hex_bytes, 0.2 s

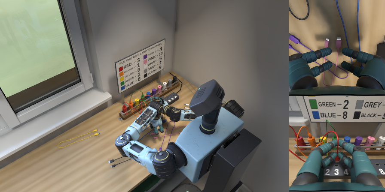R 37 1175 1142, -62 21 76, 77 -2 63, 0, tips 18 -3 132, 19 8 132, -19 9 132, -19 -7 131. L 52 1254 954, 0 100 -1, -41 0 91, 20, tips 19 18 109, 19 -18 109, -19 -18 109, -19 18 109. Base. Camera 1294, -1 70 71, 100 2 0

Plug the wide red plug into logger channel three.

7BE7FC7F87CE7EF825FFF800800800800800800800800800800800800800800800800800800D19800800800800800800800800800800800800800800800
